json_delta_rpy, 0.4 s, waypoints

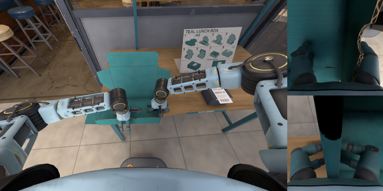R 419 -83 780, 0 0 -100, -3 100 0, 6, tips 19 -12 107, 19 10 107, -19 10 106, -19 -13 106. L 359 99 792, 3 0 -100, -100 -3 -3, 112, tips 19 66 131, 19 -67 131, -19 -67 131, -19 66 131. Base. Head 0 54. Camera 121 -1 1357, 58 0 -81, 0 -100 0

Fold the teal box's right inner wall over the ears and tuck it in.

{"right": {"position": {"x": 0.4, "y": 0.7, "z": -11.3}, "rotation": {"roll": -0.4, "pitch": 0.2, "yaw": 0.1}, "grip": 0.00, "thumb": {"thumb_x": 0.0, "thumb_y": 4.9, "thumb_z": -1.9}, "index": {"index_x": 0.0, "index_y": -6.0, "index_z": -4.0}, "middle": {"middle_x": 0.0, "middle_y": -5.0, "middle_z": -3.0}, "ring": {"ring_x": 0.0, "ring_y": 7.0, "ring_z": -3.0}}, "left": {"position": {"x": -0.7, "y": 0.7, "z": 4.8}, "rotation": {"roll": 0.0, "pitch": 1.8, "yaw": -0.2}, "grip": 0.86, "thumb": {"thumb_x": 0.0, "thumb_y": -13.0, "thumb_z": 1.0}, "index": {"index_x": 0.0, "index_y": 15.1, "index_z": 1.0}, "middle": {"middle_x": 0.0, "middle_y": 14.2, "middle_z": 0.9}, "ring": {"ring_x": 0.0, "ring_y": -0.1, "ring_z": 0.1}}}
